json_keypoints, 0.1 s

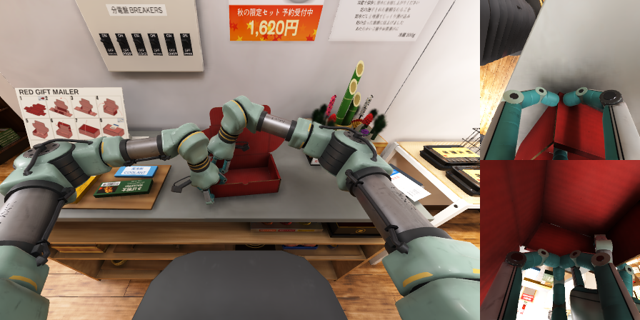R 534 103 72, 1 43 -90, -99 11 4, 0, tips 0 -8 131, 4 3 131, -7 2 132. L 461 94 12, 2 -14 -99, 41 90 -12, 10, tips 0 14 130, 10 -4 130, -12 -6 130. Base. Head 0 42. Camera 105 0 498, 74 0 -67, 0 -100 0
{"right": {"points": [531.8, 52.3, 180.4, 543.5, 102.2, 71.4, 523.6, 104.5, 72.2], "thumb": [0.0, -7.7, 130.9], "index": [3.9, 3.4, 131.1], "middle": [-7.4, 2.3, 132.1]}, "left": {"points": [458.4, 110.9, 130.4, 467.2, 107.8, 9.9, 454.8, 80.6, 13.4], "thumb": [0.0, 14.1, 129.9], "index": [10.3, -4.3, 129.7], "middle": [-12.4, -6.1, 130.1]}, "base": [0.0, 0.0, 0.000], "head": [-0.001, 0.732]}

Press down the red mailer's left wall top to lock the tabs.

{"right": {"points": [533.0, 53.0, 164.0, 544.0, 102.2, 54.7, 524.2, 104.5, 55.6], "thumb": [0.0, -6.7, 131.5], "index": [3.0, 0.3, 130.2], "middle": [-2.4, 0.3, 130.7]}, "left": {"points": [458.9, 110.3, 123.0, 464.5, 102.7, 3.0, 456.2, 84.6, 5.4], "thumb": [0.0, 1.1, 120.0], "index": [2.3, 4.4, 122.9], "middle": [3.1, 5.6, 116.7]}}
